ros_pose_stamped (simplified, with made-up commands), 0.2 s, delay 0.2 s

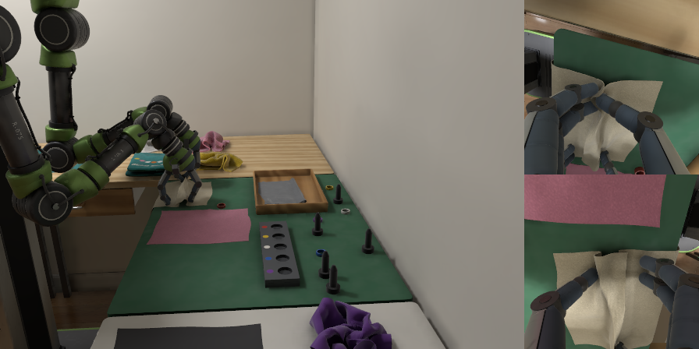R 400 78 17, 0 0 -100, -100 -10 0, 49, tips 0 -25 146, 12 42 146, -12 42 146. L 405 222 35, 0 0 -100, 99 14 0, 0, tips 0 -10 139, 12 -24 145, -12 -22 145. Base. Camera 589 -1149 509, 4 94 -33, 100 -5 -2
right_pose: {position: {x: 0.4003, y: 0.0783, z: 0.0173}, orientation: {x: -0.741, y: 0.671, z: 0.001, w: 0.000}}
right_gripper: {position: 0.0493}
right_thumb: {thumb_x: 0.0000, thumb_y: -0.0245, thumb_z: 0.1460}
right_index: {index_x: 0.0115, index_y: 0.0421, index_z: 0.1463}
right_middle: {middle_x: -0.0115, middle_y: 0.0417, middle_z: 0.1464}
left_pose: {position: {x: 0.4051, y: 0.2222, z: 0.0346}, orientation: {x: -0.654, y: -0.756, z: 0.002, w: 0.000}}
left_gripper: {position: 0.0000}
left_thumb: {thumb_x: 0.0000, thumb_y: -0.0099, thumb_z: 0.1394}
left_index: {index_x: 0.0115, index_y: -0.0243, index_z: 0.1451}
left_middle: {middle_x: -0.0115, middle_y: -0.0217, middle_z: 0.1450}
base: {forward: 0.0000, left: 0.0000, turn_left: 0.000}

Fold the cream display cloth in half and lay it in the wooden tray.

right_pose: {position: {x: 0.3979, y: 0.0773, z: 0.0126}, orientation: {x: -0.741, y: 0.671, z: 0.004, w: -0.005}}
right_gripper: {position: 0.0329}
right_thumb: {thumb_x: 0.0000, thumb_y: -0.0170, thumb_z: 0.1481}
right_index: {index_x: 0.0115, index_y: 0.0411, index_z: 0.1460}
right_middle: {middle_x: -0.0115, middle_y: 0.0408, middle_z: 0.1466}
left_pose: {position: {x: 0.4050, y: 0.2223, z: 0.0347}, orientation: {x: -0.654, y: -0.756, z: 0.002, w: 0.000}}
left_thumb: {thumb_x: 0.0000, thumb_y: -0.0108, thumb_z: 0.1389}
left_index: {index_x: 0.0115, index_y: -0.0238, index_z: 0.1450}
left_middle: {middle_x: -0.0115, middle_y: -0.0190, middle_z: 0.1442}
base: {forward: 0.0000, left: 0.0001, turn_left: 0.000}
